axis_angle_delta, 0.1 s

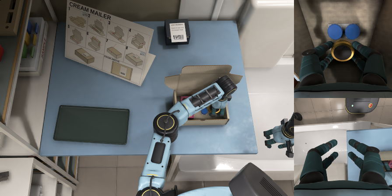R 345 -251 1002, 0 0 -100, 0 100 0, 26, tips 18 -21 131, 19 21 131, -19 21 131, -19 -21 131. L 534 -45 878, 0 0 -100, 100 6 0, 43, tips 19 29 131, 19 -30 131, -19 -32 131, -19 30 131. Base. Camera -14 242 2159, 41 2 -91, 5 -100 0

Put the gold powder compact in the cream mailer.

right position: 0.0 0.0 0.0; gripper: 2.6; thumb: 0.0 0.0 0.0; index: 0.0 0.0 0.0; middle: 0.0 0.0 0.0; ring: 0.0 0.0 0.0
left position: 0.0 0.0 0.0; gripper: 6.0; thumb: 0.0 1.0 0.0; index: 0.0 -0.8 0.0; middle: 0.0 -0.8 0.0; ring: 0.0 0.9 0.0
base: 0.0 0.0 0.0
